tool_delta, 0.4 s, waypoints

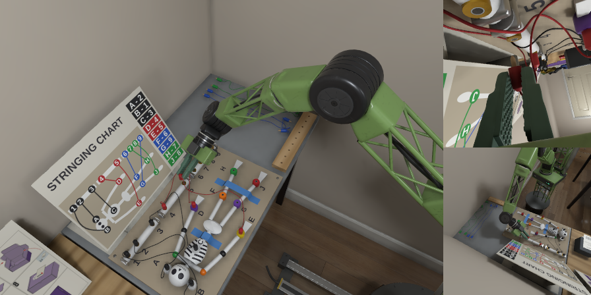R -143 905 560, -55 53 -64, 76 0 -65, 12. Base. Camera 979, 0 80 60, 100 0 0

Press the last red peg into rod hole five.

R510506503500500500489 B500500500
